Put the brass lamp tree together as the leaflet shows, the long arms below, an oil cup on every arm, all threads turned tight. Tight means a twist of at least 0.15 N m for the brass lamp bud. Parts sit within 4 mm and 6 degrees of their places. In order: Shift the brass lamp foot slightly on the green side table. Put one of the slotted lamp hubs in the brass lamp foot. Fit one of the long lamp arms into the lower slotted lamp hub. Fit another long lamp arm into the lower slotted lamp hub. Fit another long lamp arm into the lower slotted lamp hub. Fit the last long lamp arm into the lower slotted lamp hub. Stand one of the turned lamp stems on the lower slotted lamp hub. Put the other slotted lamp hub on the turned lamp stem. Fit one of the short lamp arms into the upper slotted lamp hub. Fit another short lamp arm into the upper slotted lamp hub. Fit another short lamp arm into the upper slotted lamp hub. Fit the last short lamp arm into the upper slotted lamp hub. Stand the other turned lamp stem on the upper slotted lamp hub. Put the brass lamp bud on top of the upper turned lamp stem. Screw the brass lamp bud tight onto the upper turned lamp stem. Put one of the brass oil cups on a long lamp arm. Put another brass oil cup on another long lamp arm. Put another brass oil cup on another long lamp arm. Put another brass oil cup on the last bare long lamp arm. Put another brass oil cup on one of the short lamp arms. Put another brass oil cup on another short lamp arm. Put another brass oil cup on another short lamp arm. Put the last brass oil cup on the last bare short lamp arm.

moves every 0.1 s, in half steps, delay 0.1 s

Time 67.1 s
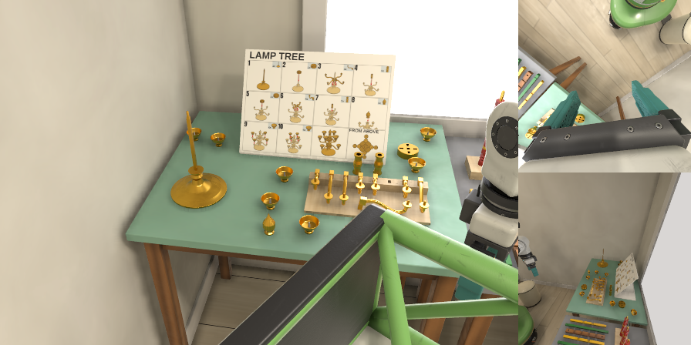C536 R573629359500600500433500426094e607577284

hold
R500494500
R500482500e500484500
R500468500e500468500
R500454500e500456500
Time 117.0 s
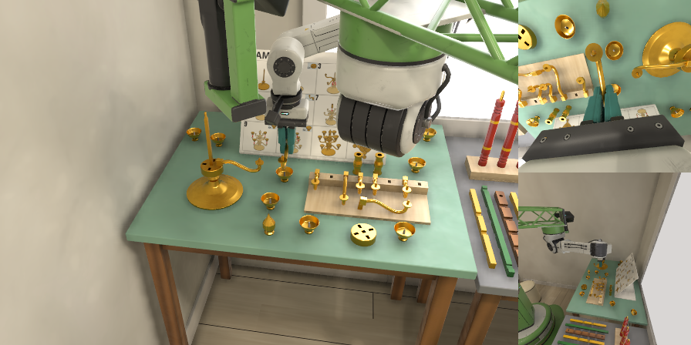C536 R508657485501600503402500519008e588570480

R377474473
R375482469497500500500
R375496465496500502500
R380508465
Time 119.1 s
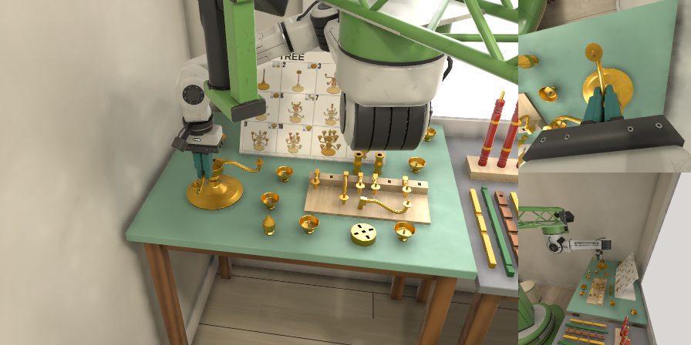C536 R461670478499600500402500519008e538584492

hold
hold
R500500500
R502498501498500499510
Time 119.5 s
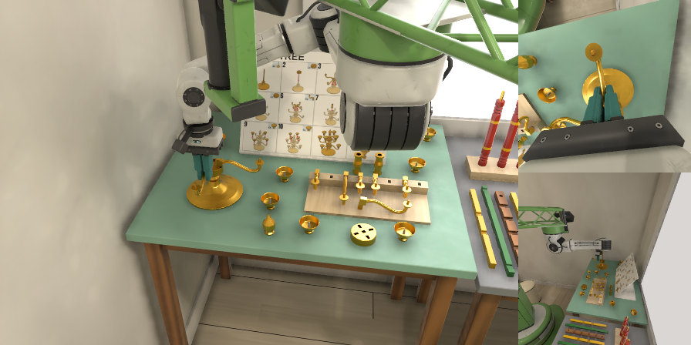C536 R461671478499600500402499519009e538585492

R500498500500500500508
hold
hold
hold
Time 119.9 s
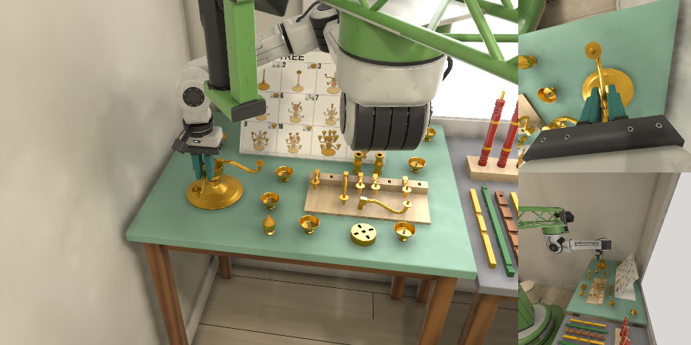C536 R461671478499600500402499519017e538585492

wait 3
R501482498
R504462498
R519444494
R541438488
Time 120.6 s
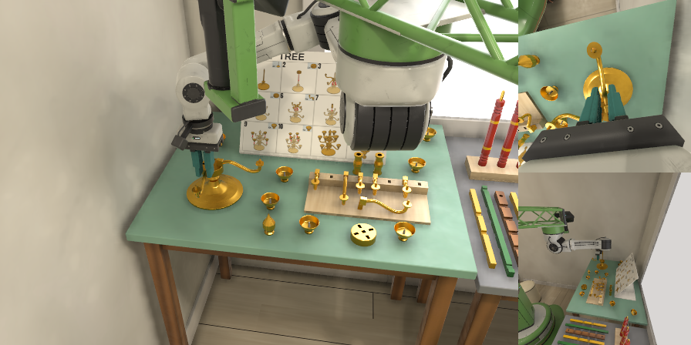C536 R461667478499600500402499519017e539582492

R580454481
R616480480
R635502486
R639514499501500498500
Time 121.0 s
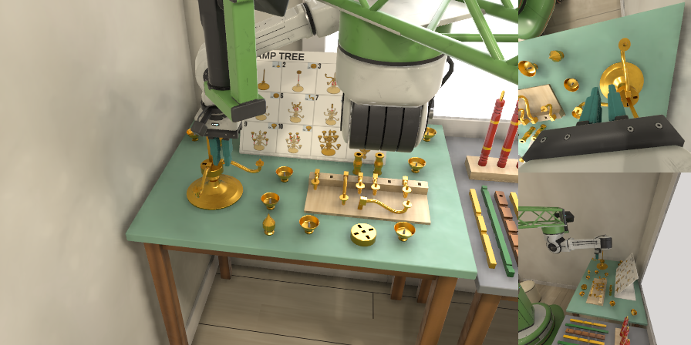C536 R477658475499600500402499519017e554574491

R638522513
R638522527501500498500
R635522538501500498500
R633524541504500498500
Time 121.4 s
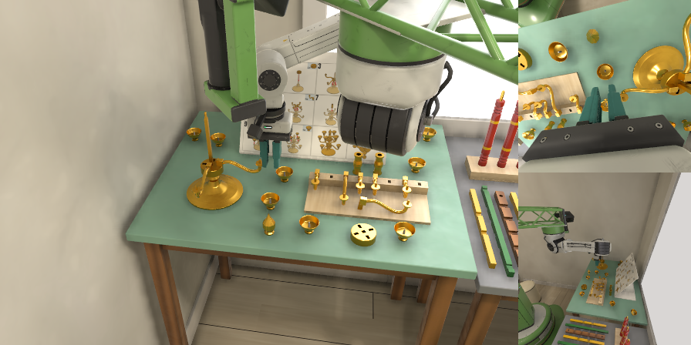C536 R505662477499600501402499519017e582572483

R634524537
R634524530
R623534517501500498500
R605546504e565520436
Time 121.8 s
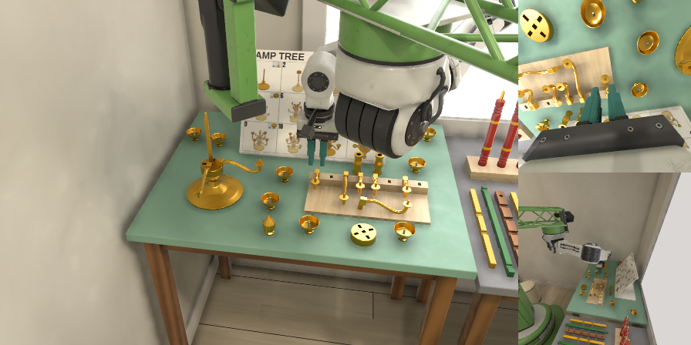C536 R533667484500600503402499519017e605571467

R566552498e538530464
R528550498e515534489
R506532499
hold
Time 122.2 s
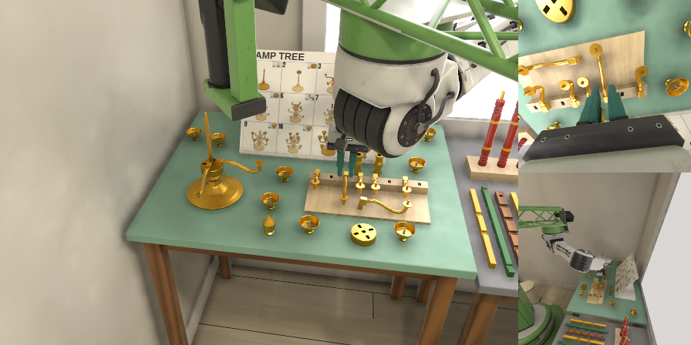C536 R548677485500600503402500519017e614576459

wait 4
R498498499
hold
hold
hold
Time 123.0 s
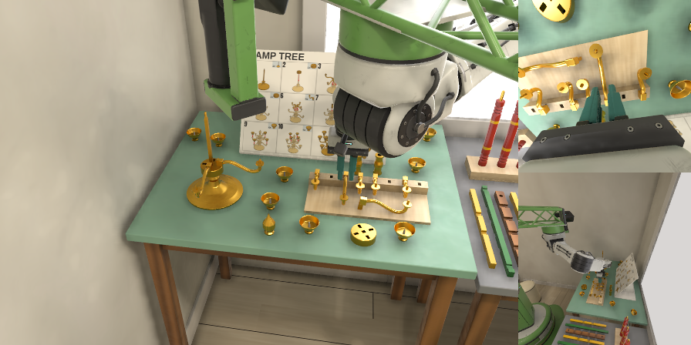C536 R548678485501600504402500519017e614577459

R500516500
R500532500503500500500
R500538500
R502530501
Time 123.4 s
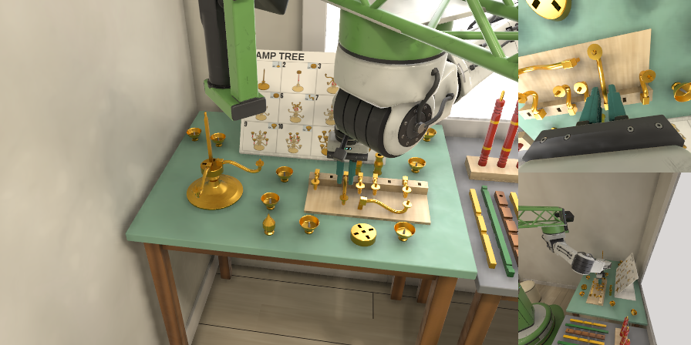C536 R548683485501600505402500519017e614579460

R502518501
hold
hold
R500498500500500500483
hold
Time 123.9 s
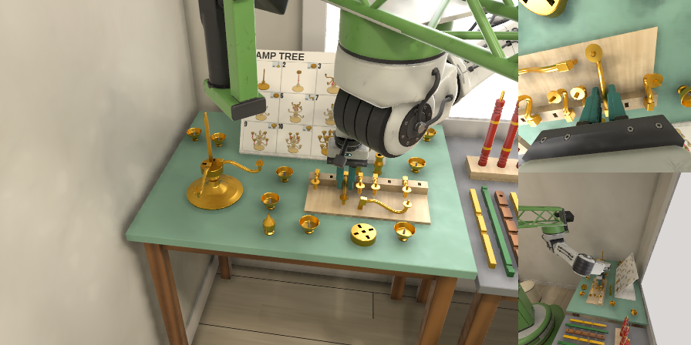C536 R548686485501600505402500519017e613582460

hold
R500500500
hold
hold
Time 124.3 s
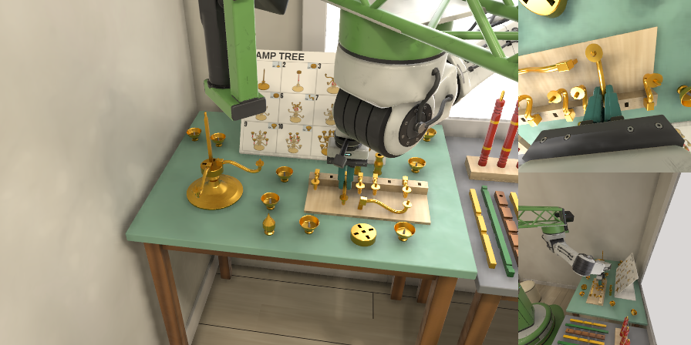C536 R548686485501600505402500519008e613582460

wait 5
R500502500
hold
hold
R500488500
R500472500
R498454499
R491448499500504500500
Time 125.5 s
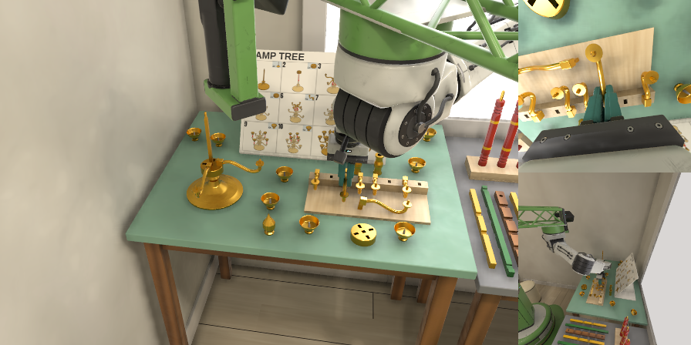C536 R548682485501600505402500519008e614580460

R465440504500512500500
R433436514499524502500
R407434527497536500500
R393436539497546500500
